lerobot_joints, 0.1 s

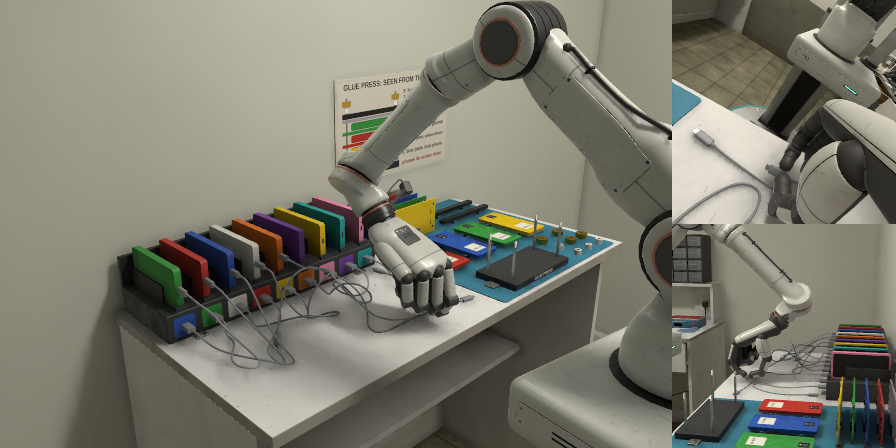R joints -10 44 90 -36 105 153, 508 37 12, -4 -11 -99, -99 -11 6, 0, tips 24 51 155, 26 77 156, 9 63 94, -14 59 84, -31 58 76. Torso joints 518. Base. Camera -288 748 572, 79 -51 -34, -55 -84 -2
{"j1.pos": -9.7, "j2.pos": 43.6, "j3.pos": 90.2, "j4.pos": -35.6, "j5.pos": 104.8, "j6.pos": 153.1, "grip.pos": 0, "thumb_x.pos": 24.3, "thumb_y.pos": 51.4, "thumb_z.pos": 155.0, "index_x.pos": 26.4, "index_y.pos": 77.3, "index_z.pos": 156.0, "middle_x.pos": 9.3, "middle_y.pos": 62.9, "middle_z.pos": 94.0, "ring_x.pos": -14.2, "ring_y.pos": 59.3, "ring_z.pos": 83.7, "little_x.pos": -30.9, "little_y.pos": 57.9, "little_z.pos": 76.0, "t1.pos": 518.3, "forward.pos": 0.0, "left.pos": 0.0, "turn_left.pos": 0.0}

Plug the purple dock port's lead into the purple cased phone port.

{"j1.pos": -11.5, "j2.pos": 43.2, "j3.pos": 90.7, "j4.pos": -38.1, "j5.pos": 104.4, "j6.pos": 150.4, "grip.pos": 0, "thumb_x.pos": 25.3, "thumb_y.pos": 58.9, "thumb_z.pos": 151.7, "index_x.pos": 27.3, "index_y.pos": 72.1, "index_z.pos": 154.0, "middle_x.pos": 9.2, "middle_y.pos": 63.4, "middle_z.pos": 92.2, "ring_x.pos": -14.2, "ring_y.pos": 60.2, "ring_z.pos": 81.1, "little_x.pos": -29.8, "little_y.pos": 58.8, "little_z.pos": 74.2, "t1.pos": 518.4, "forward.pos": 0.1, "left.pos": 0.1, "turn_left.pos": 0.0}
